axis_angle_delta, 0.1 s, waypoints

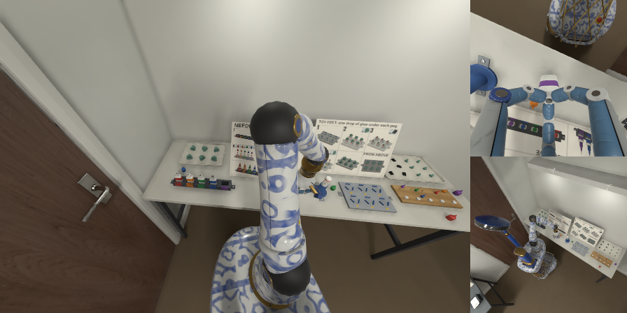R 332 -221 862, -1 0 -100, 41 91 0, 9, tips 0 -12 132, 12 6 131, -11 6 132. Base. Camera 18 135 1509, 67 -14 -73, -20 -98 0

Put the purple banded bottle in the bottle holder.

position: 2.0 4.2 0.8; rotation: 0.06 0.12 0.99 1.3; gripper: 0.0; thumb: 0.0 0.8 -0.6; index: -1.2 -0.7 -0.9; middle: 1.2 -0.6 -1.0
base: 0.0 0.0 0.0
